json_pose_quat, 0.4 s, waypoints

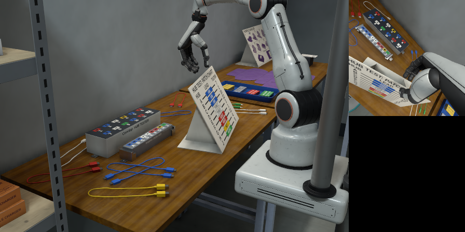R 570 -293 1167, -46 -9 -88, 86 18 -47, 37, tips 21 37 176, 30 96 178, 6 96 178, -18 97 173, -39 100 155. Base. Camera -207 1162 1560, 49 -79 -36, -85 -53 1
{"arm": {"position": [0.570, -0.293, 1.167], "rotation": [0.158, -0.613, -0.751, 0.186], "gripper": 0.037, "thumb": [0.021, 0.037, 0.176], "index": [0.030, 0.096, 0.178], "middle": [0.006, 0.096, 0.178], "ring": [-0.018, 0.097, 0.173], "little": [-0.039, 0.100, 0.155]}, "base": [0.000, 0.000, 0.000]}

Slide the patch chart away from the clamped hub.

{"arm": {"position": [0.549, -0.297, 1.125], "rotation": [0.157, -0.610, -0.754, 0.186], "gripper": 0.038}}
